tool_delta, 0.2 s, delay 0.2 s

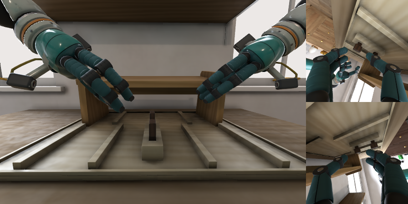R 117 21 282, -76 64 15, -32 -15 -94, 44, tips 0 -31 145, 12 30 147, -12 30 146. L -61 32 224, 73 68 1, -33 35 88, 44, tips 0 31 146, 12 -30 147, -12 -30 147. Base. Head 0 8. Camera 136, 0 14 99, 100 0 0

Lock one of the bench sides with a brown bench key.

R488499523502498471500t500500500i500500500m500501500 L486500522500495527499t500500500i500500500m500500500 B500500500
